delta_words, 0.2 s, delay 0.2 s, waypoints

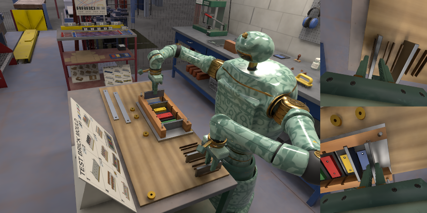R -3 588 1074, 1 100 1, -39 0 92, 10. L 241 644 572, 1 100 0, -38 1 92, 28. Base. Camera 1564, 3 54 84, 100 -5 0

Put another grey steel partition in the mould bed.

R right 1 down 43 tipleft 1 close 3 L down 7 tipaway 0 B500501500
